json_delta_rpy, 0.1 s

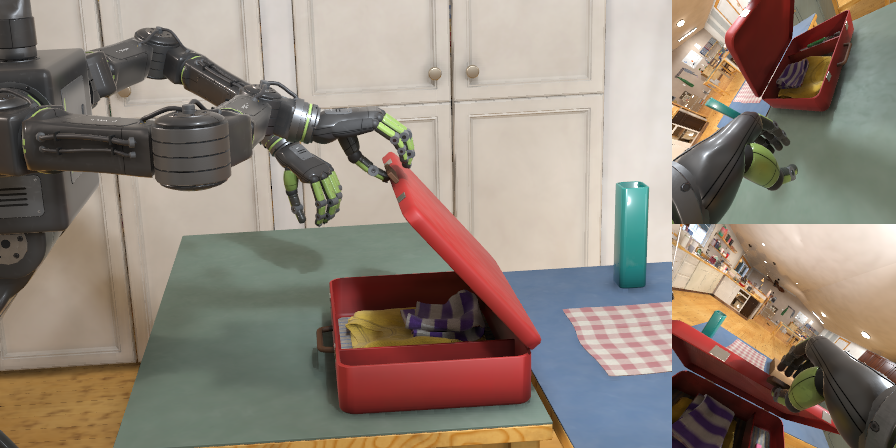R 586 -78 310, 58 1 -82, 82 0 58, 23, tips 15 27 124, 21 66 125, 4 65 125, -13 67 122, -27 69 109. L 457 256 144, 8 -1 -100, -75 66 -6, 30, tips 15 -24 124, 21 -69 125, 4 -70 125, -12 -70 122, -28 -72 109. Base. Camera 456 -1635 672, 2 96 -28, 100 -4 -5

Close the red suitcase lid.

{"right": {"position": {"x": -4.7, "y": -0.1, "z": -4.0}, "rotation": {"roll": 0.0, "pitch": -0.5, "yaw": 0.0}, "grip": 0.23}, "left": {"grip": 0.32}}
